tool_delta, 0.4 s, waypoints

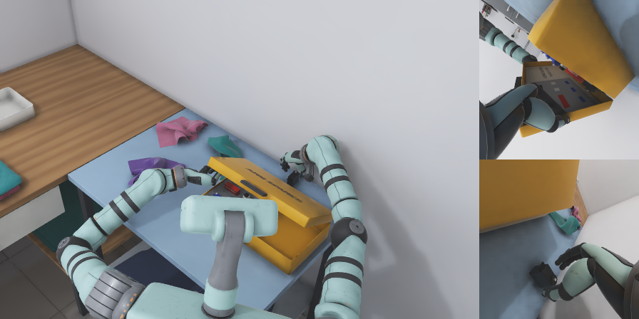R 233 1061 1181, 18 96 23, -80 0 60, 44, tips 12 11 105, 18 68 106, 4 68 106. L 2 975 1106, 65 -16 75, -76 0 65, 0, tips 14 -32 104, 14 -41 105, 5 -38 53. Base. Camera 1910, 4 65 76, 100 -6 0

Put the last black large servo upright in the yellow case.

R505499513499499500501t500500500i500500500m500500500 L499500499500500500500t501482492i504519490m500500500 B500500500
